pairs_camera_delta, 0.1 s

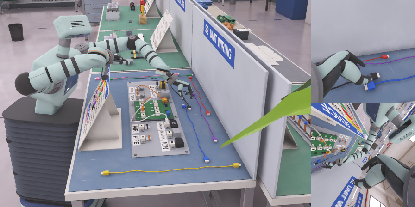R -128 -184 1627, 86 9 50, -45 -33 83, 20, tips 13 17 104, 13 62 105, 6 37 63. L 172 -31 1996, 21 95 -22, -95 14 -28, 20, tips 12 -17 105, 13 -62 106, 5 -37 63. Base. Camera 1660, -2 -91 -42

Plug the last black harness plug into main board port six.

R: position x=+0 y=+0 z=+0 grip=-1 thumb thumb_x=+0 thumb_y=+0 thumb_z=+0 index index_x=+0 index_y=+0 index_z=+0 middle middle_x=+0 middle_y=+0 middle_z=+0 | L: position x=+2 y=+8 z=-1 rotation rx=-0.4 ry=+0.4 rz=+0.3 thumb thumb_x=+0 thumb_y=+0 thumb_z=+0 index index_x=+0 index_y=-1 index_z=+0 middle middle_x=+0 middle_y=+0 middle_z=+0 | base forward=+0 left=+0 turn_left=+0.0
